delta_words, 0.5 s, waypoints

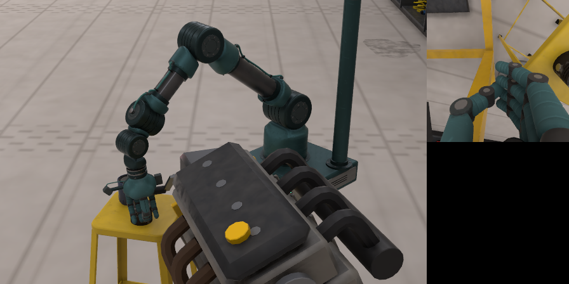R -211 1033 1722, 11 99 1, -30 2 95, 0, tips 0 -2 141, 35 5 146, 12 5 147, -12 5 148, -35 4 146. Camera 1803, 0 41 91, 100 0 0

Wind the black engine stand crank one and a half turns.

R right 40 up 14 near 118 tipaway 1t500498501i500500500m500497499r500497499l500499499
